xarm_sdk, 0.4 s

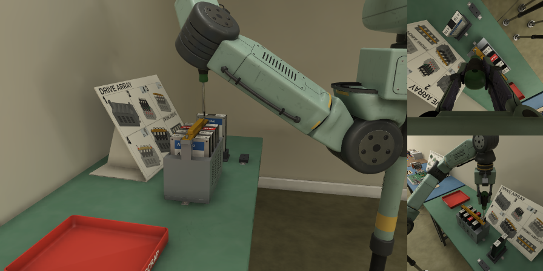R 599 -263 338, 1 -6 -100, -70 71 -4, 31. Base. Camera 406 682 385, 19 -95 -27, -98 -20 1
arm.set_servo_cartesian([599.5, -262.6, 337.8, -177.5, -2.0, -135.2])
arm.set_gripper_position(216)
base.move(0.0, 0.0, 0.0)

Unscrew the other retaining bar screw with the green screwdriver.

arm.set_servo_cartesian([599.8, -267.7, 338.1, -177.3, 1.2, -192.9])
arm.set_gripper_position(7)
